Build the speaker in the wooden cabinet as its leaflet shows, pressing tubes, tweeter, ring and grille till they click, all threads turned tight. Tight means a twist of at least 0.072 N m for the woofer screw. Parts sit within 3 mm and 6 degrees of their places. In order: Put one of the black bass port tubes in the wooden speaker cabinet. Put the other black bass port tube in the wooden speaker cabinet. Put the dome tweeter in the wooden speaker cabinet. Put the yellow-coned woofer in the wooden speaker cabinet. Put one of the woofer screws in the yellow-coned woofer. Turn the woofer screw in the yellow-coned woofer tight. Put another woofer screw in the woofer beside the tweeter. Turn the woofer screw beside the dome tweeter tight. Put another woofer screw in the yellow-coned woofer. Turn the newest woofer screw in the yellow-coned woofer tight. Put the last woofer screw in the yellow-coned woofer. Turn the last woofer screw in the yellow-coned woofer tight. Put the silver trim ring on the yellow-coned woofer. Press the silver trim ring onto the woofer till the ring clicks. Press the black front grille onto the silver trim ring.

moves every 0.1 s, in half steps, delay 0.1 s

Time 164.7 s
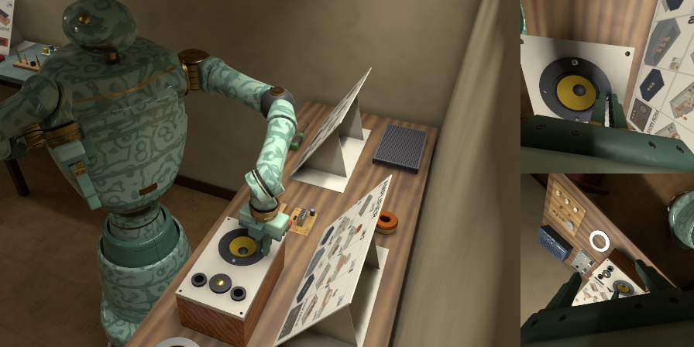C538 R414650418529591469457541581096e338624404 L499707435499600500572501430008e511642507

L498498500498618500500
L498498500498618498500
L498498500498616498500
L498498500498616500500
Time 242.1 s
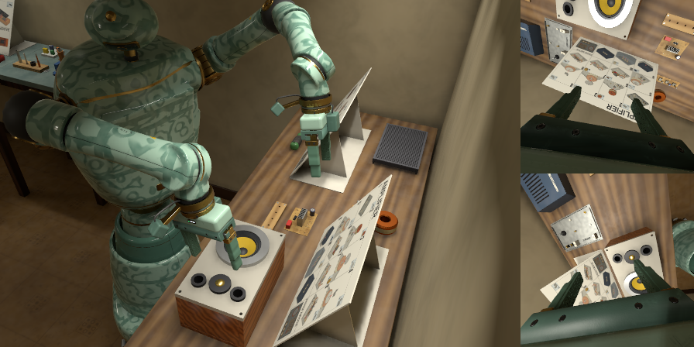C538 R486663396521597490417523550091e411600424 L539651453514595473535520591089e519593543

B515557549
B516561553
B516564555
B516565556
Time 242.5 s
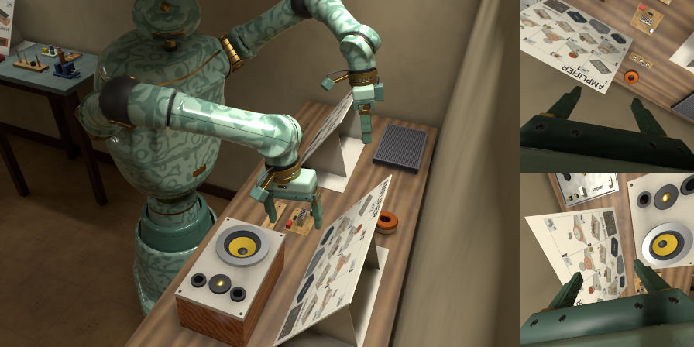C538 R530663424522597494410523537091e452600441 L573651489518595476521520596089e540593576

B516565556
B516565555
B516562553
B515558550
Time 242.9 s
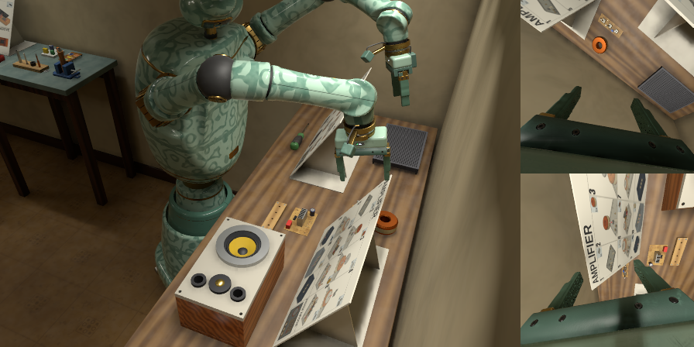C538 R572663464523597497405523521091e493600467 L604651535522595479504520598089e556593615

B513553546
B512546540
B511539534
B509531527
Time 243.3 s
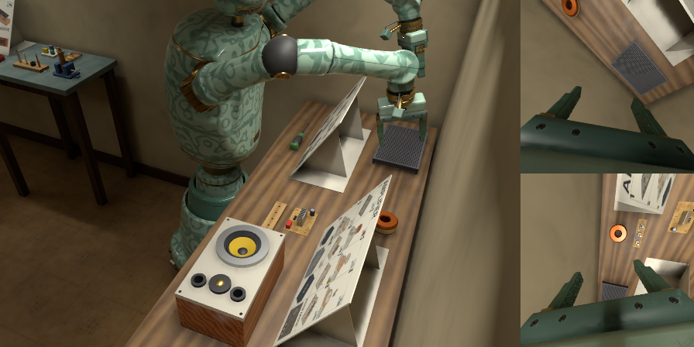C538 R600663500523597500403523508091e519600490 L622651575524595482491521597089e564593645

B506522519
B504513512
hold
hold
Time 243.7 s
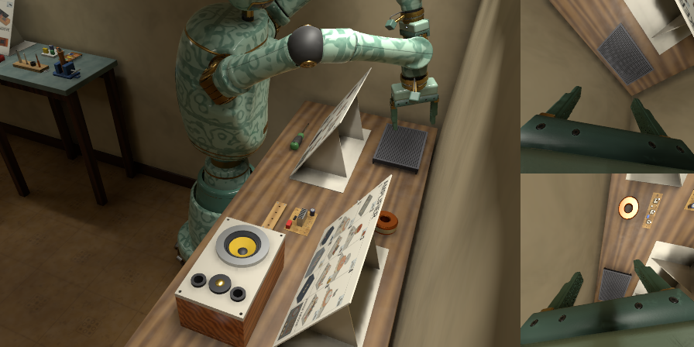C538 R610663515523597501403523503091e527600498 L627651590525595483486521597089e565593654

hold
hold
hold
hold
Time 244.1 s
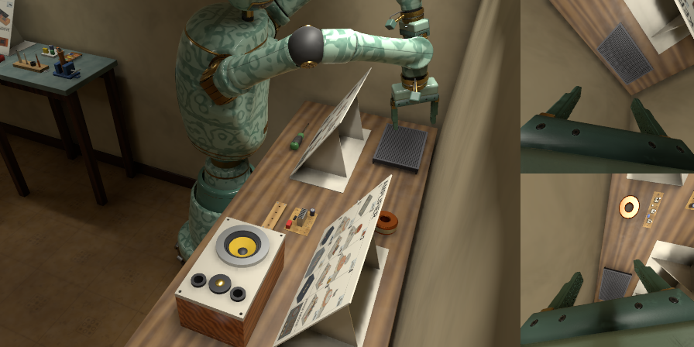C538 R609663514523597502403523503091e527600498 L627651590525595484486520597089e565593654

hold
R501522516e508516494 L509526511500492502500e516520509
R506546534e521536491 L521556521498484504500e531544518
R512566547e528544497 L532578530498478506500e535556520
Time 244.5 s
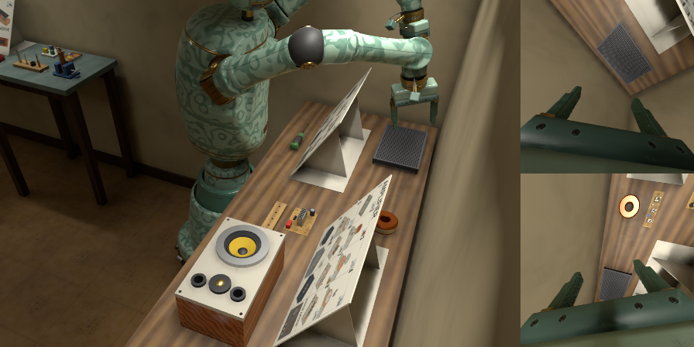C538 R609666516523597502403523503091e529604497 L629655591525596485482520596089e568598656

R511576553 L536588532498474506500
R509578557 L536592534498474506500e534562510
R509580559 L536592536498474506500
R511582557 L538594536498472506500
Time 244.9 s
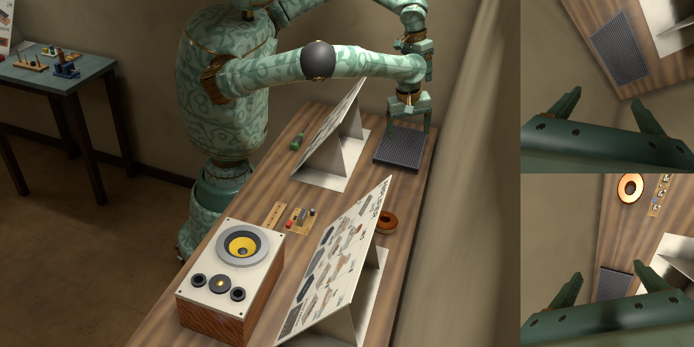C538 R612683528523597502403523503091e537612501 L637675598523597487463521591089e575611658

R511582557 L538594534498472506500
R511580557 L536592532498474504500
R511580555502502500500 L536592534498474504500
R509578555504508500500 L536592534498474506500e515578487
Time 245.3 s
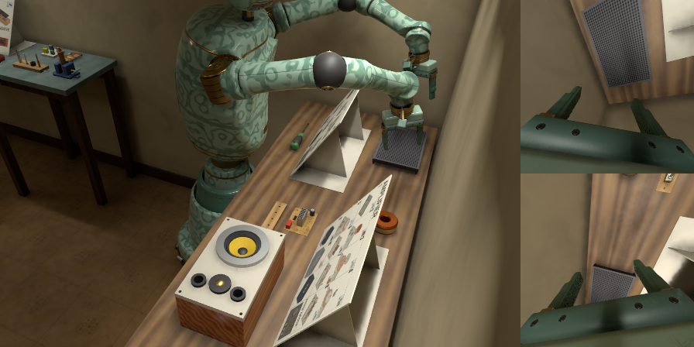C538 R615702540523597502403523503091e544623510 L645696605521597490444520581089e580625656

R509574553506516502500 L534590536498472506500e513580483
R508558542508524504500 L522584539498468506500
R504544532510530505500 L508574542498466506500
R503534528512532505500 L494558544498466506500
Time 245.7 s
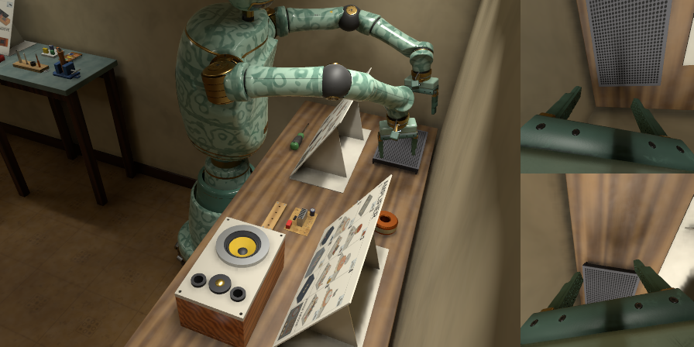C538 R618717550521598503404520518091e549634518 L651715613517598493426518565089e582640654

R503532526512532505500 L484546543498466506500
R503528522510528505500 L482536539496470506500
R503522516508520502500 L482528531498476506500
R501512510506512500500 L489514517500486504500
